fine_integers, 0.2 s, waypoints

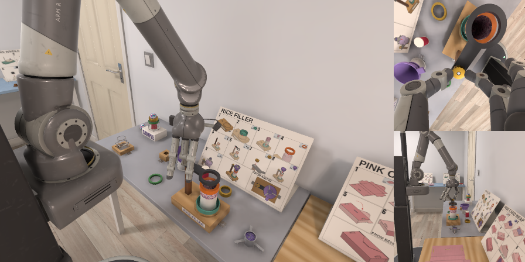R 369 -155 208, 0 0 -100, -95 -32 0, 21, tips 0 -24 175, 30 95 176, 0 20 177, -30 103 173. Camera -120 -501 654, 73 47 -49, 56 -83 3
36947,-15492,20776,-25527,18267,21,2106,0,-2408,17540,3034,9550,17565,0,2029,17724,-3034,10309,17339

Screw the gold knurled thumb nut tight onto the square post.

36922,-15559,20691,-25564,18231,28,677,0,-2308,17540,3034,9521,17534,0,1929,17724,-3034,10409,17339
